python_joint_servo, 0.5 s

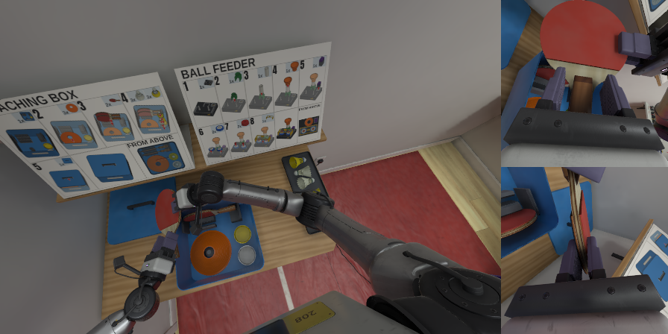R joints 30 6 -58 98 49 -60 63, 415 165 1125, 8 77 -63, -1 63 78, 12. L joints 4 66 -66 129 -56 -42 -36, 333 230 1092, 86 -38 -34, -8 -76 65, 52. Torso joints 618. Base. Head -21 67. Camera 215 -21 1743, 37 -14 -92, -35 -94 0
right.servo_j([0.530, 0.102, -1.012, 1.705, 0.849, -1.049, 1.091])
right.gripper.move(0.012)
left.servo_j([0.068, 1.145, -1.158, 2.252, -0.984, -0.728, -0.635])
left.gripper.move(0.052)
torso.move(0.618)
base.move(0.000, 0.000, 0.000)
head.move(-0.359, 1.162)

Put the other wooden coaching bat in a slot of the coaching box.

right.servo_j([0.540, 0.105, -1.023, 1.709, 0.844, -1.059, 1.081])
right.gripper.move(0.007)
left.servo_j([-0.054, 1.280, -1.154, 2.341, -1.140, -0.792, -0.502])
left.gripper.move(0.036)
